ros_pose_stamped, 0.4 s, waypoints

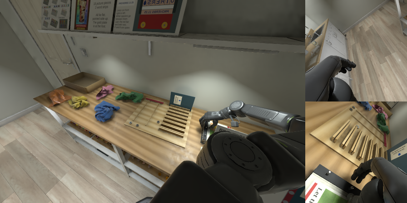R 118 -622 61, 0 -2 -100, 94 33 -1, 29, tips 14 25 124, 24 69 126, 7 69 126, -10 40 66, -21 39 59. L 275 381 344, 0 0 -100, -87 -50 0, 96, tips 15 12 123, 21 -106 124, 4 -106 125, -13 -107 122, -28 -104 102. Base. Head -43 39. Camera 50 -60 624, 57 -53 -62, -68 -73 0
right_pose: {position: {x: 0.1177, y: -0.6223, z: 0.0608}, orientation: {x: 0.578, y: 0.816, z: -0.009, w: 0.005}}
right_gripper: {position: 0.0292}
right_thumb: {thumb_x: 0.0144, thumb_y: 0.0250, thumb_z: 0.1242}
right_index: {index_x: 0.0236, index_y: 0.0689, index_z: 0.1256}
right_middle: {middle_x: 0.0068, middle_y: 0.0694, middle_z: 0.1256}
right_ring: {ring_x: -0.0097, ring_y: 0.0402, ring_z: 0.0659}
right_little: {little_x: -0.0214, little_y: 0.0391, little_z: 0.0593}
left_pose: {position: {x: 0.2748, y: 0.3806, z: 0.3443}, orientation: {x: -0.866, y: 0.499, z: -0.001, w: 0.001}}
left_gripper: {position: 0.0960}
left_thumb: {thumb_x: 0.0151, thumb_y: 0.0120, thumb_z: 0.1231}
left_index: {index_x: 0.0211, index_y: -0.1057, index_z: 0.1242}
left_middle: {middle_x: 0.0040, middle_y: -0.1062, middle_z: 0.1253}
left_ring: {ring_x: -0.0125, ring_y: -0.1069, ring_z: 0.1215}
left_little: {little_x: -0.0281, little_y: -0.1044, little_z: 0.1022}
base: {forward: 0.0000, left: 0.0000, turn_left: 0.000}
head: {pan: -0.753, tilt: 0.673}

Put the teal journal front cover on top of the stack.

right_pose: {position: {x: 0.1256, y: -0.6242, z: 0.1049}, orientation: {x: 0.600, y: 0.800, z: -0.017, w: 0.007}}
right_gripper: {position: 0.0203}
right_thumb: {thumb_x: 0.0154, thumb_y: 0.0300, thumb_z: 0.1243}
right_index: {index_x: 0.0236, index_y: 0.0629, index_z: 0.1256}
right_middle: {middle_x: 0.0068, middle_y: 0.0634, middle_z: 0.1256}
right_ring: {ring_x: -0.0097, ring_y: 0.0403, ring_z: 0.0660}
right_little: {little_x: -0.0207, little_y: 0.0392, little_z: 0.0588}
left_pose: {position: {x: 0.2746, y: 0.3804, z: 0.3442}, orientation: {x: -0.866, y: 0.500, z: 0.000, w: 0.001}}
base: {forward: -0.0001, left: 0.0000, turn_left: 0.000}
head: {pan: -0.751, tilt: 0.672}
